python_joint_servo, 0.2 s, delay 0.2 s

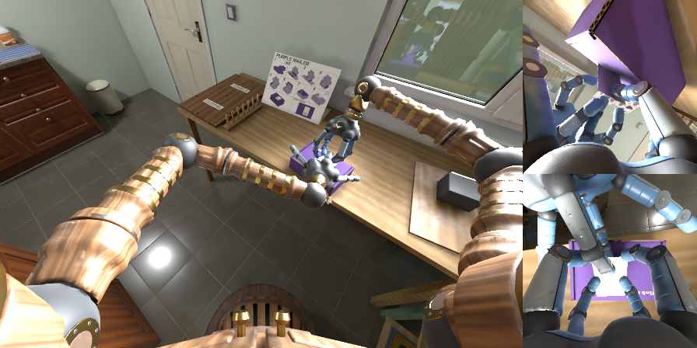R joints 52 79 -88 87 103 -94 38, 671 -282 954, -28 31 -91, 96 1 -30, 62, tips 0 -40 179, 41 0 179, 0 41 179, -41 0 179. L joints 5 73 -109 108 -2 -79 90, 656 -270 943, 83 -40 -38, -28 30 -91, 14, tips 0 17 179, 144 0 159, 0 -17 179, -146 0 157. Torso joints 321. Base. Head 0 52. Camera 113 -3 1558, 61 0 -79, 0 -100 0
right.servo_j([0.916, 1.381, -1.542, 1.517, 1.803, -1.646, 0.656])
right.gripper.move(0.062)
right.move_thumb(0.000, -0.040, 0.179)
right.move_index(0.041, 0.000, 0.179)
right.move_middle(0.000, 0.041, 0.179)
right.move_ring(-0.041, 0.000, 0.179)
left.servo_j([0.083, 1.272, -1.900, 1.881, -0.032, -1.378, 1.565])
left.gripper.move(0.014)
left.move_thumb(0.000, 0.017, 0.179)
left.move_index(0.144, 0.000, 0.159)
left.move_middle(0.000, -0.017, 0.179)
left.move_ring(-0.146, 0.000, 0.157)
torso.move(0.321)
base.move(0.000, 0.000, 0.000)
head.move(-0.001, 0.907)

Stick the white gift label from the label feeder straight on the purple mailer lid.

right.move_thumb(0.000, -0.041, 0.179)
right.move_middle(0.000, 0.040, 0.179)
left.servo_j([0.116, 1.280, -1.914, 1.898, -0.041, -1.319, 1.558])
left.move_thumb(0.000, 0.017, 0.178)
left.move_index(0.147, 0.000, 0.157)
left.move_ring(-0.145, 0.000, 0.158)
head.move(-0.003, 0.907)
